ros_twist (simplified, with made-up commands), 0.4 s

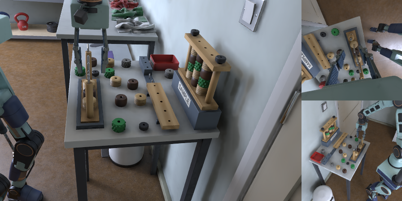R 464 9 182, 0 0 -100, -93 -38 0, 54. Camera 726 -631 541, -9 82 -57, 98 19 11

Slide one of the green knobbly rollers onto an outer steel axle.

twist: {linear: {x: 0.134, y: -0.062, z: 0.056}, angular: {x: 0.01, y: -0.01, z: -0.15}}
gripper: {position: 0.054}
